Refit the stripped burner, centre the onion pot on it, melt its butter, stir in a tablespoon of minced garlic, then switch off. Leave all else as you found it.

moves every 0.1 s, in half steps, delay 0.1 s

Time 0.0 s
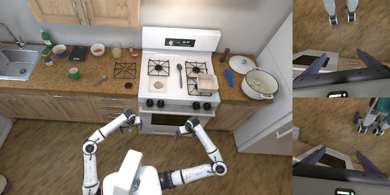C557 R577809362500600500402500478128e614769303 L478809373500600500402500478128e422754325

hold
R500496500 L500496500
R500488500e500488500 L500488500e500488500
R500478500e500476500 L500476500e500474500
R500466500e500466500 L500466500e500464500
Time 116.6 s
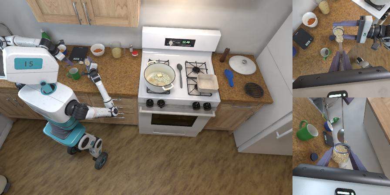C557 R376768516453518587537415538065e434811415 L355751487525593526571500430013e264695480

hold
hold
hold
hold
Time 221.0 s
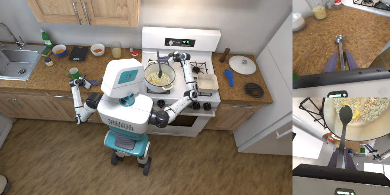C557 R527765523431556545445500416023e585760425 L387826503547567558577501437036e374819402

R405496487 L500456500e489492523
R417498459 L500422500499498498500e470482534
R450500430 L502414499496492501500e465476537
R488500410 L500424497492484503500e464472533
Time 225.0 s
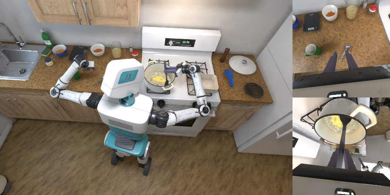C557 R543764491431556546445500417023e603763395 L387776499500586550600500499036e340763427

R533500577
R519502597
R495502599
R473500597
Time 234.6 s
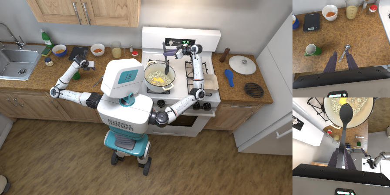C557 R538728500431556546445500417023e593744416 L387776499500586550600500499036e340763427

R531590478
R532592480
R529588482
R524580483
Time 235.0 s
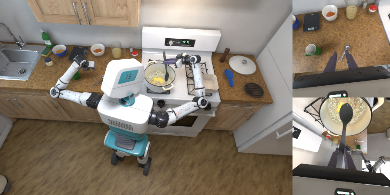C557 R541749496431555546445500417023e599756406 L387776499500586550600500499036e340763427

R513564484
R496546491
R458526510
R423512530
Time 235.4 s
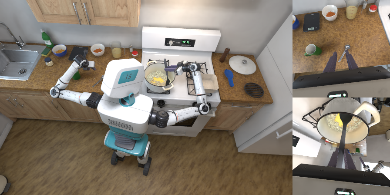C557 R544763493431555546445500417023e602763398 L387776499500586550600500499036e340763427

R409504545
R411500551
R418498553
R420498557
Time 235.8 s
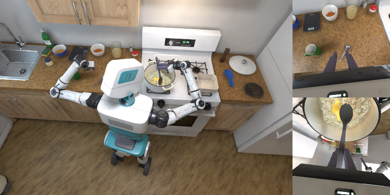C557 R528765501431556545445500416023e596763410 L387776499500586550600500499036e340763427

R424498562
R434498562
R481498546
R532500521
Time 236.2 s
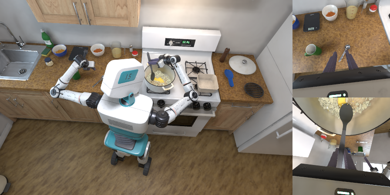C557 R510765514431556545445500416023e585761425 L387776499500586550600500499036e340763427

R570500487
R585500461
R587500450
R585500447
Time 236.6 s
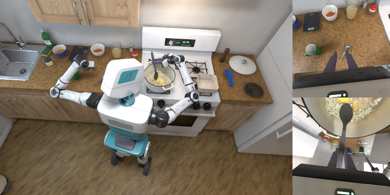C557 R521765514431555546445500417023e590762420 L387776499500586550600500499036e340763427

R585500447
R581498445
R562496436
R535496428
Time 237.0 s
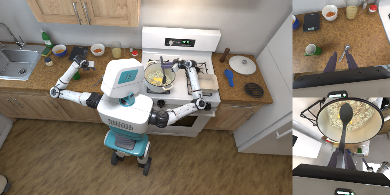C557 R537765504431556546445500417023e598763406 L387776499501586550600500499036e340763427

R479500446
R428502470
R402504496
R400502515
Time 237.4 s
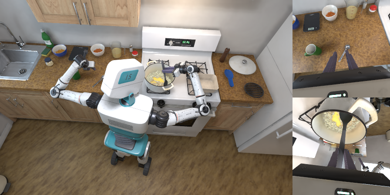C557 R536765491431556546445501417023e602763396 L387776499500586550600500499036e340763427

R407500532
R415500546
R424500562
R434498574
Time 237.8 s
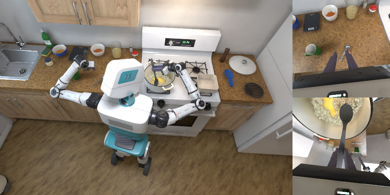C557 R518765496431556546445500416023e596763410 L387776499500586550600500499036e340763427

R451496584
R475496589
R519500582
R557500567
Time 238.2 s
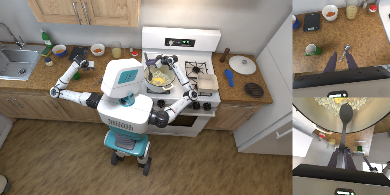C557 R505765515431556545445500416023e584761426 L387776499500586550600500499036e340763427

R584500536
R596500503
R598500479
R593502461
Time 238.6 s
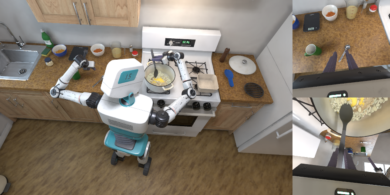C557 R521765523431556546445500416023e584760426 L387776499500586550600500499036e340763427

R584502445
R574498435
R562498424
R546498416
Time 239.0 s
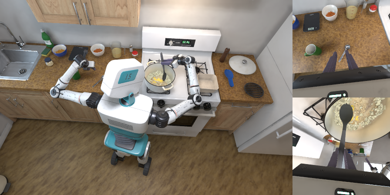C557 R538765514431555546445500417023e594761414 L387776499501586550600500499036e340763427

R516498412
R482498420
R443500454
R416502496e491508521
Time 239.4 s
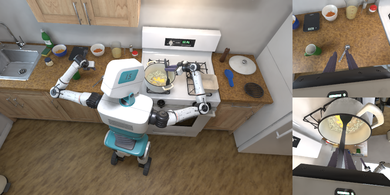C557 R545765496431555547444501417023e602763397 L387776499501586550600500499036e340763427

R405504528e474512557
R409502545e469504566
R415498553
R421498558
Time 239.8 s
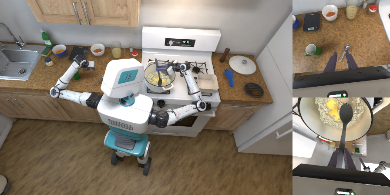C557 R524765497431556545445500416023e598764407 L387776499500587550600500499036e340763427

R427498567
R439498573
R470498575
R510498569
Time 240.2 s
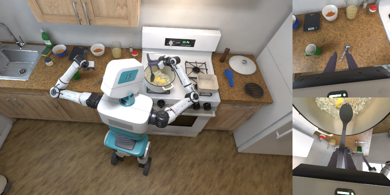C557 R508765512431556545445500416023e587762423 L387776499500586550600500499036e340763427

R554500535
R586500497
R597500471
R592500457
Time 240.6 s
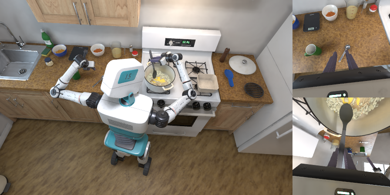C557 R517765520431556546445500417023e585761425 L387776499500587550600500499036e340763427

R583500448
R578500440
R572498432
R557492432
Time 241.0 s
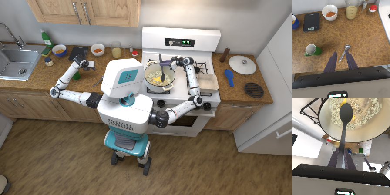C557 R537765509431556546444500417023e595763412 L387776499501586550600500499036e340763427

R518468463
R478444496
R459434515
R461430518
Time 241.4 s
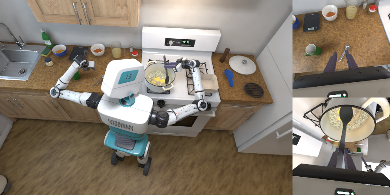C557 R542758500431556546445500417023e599760406 L387776499500586550600500499036e340763427

R473418514
R484408512
R490402510
R493404507
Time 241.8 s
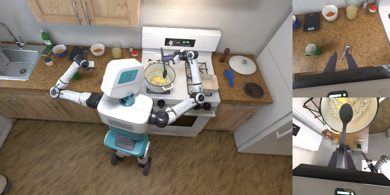C557 R535740503431556546445500416023e594750415 L387776499500586550600500499036e340763427

R498440504
hold
R501500502
hold
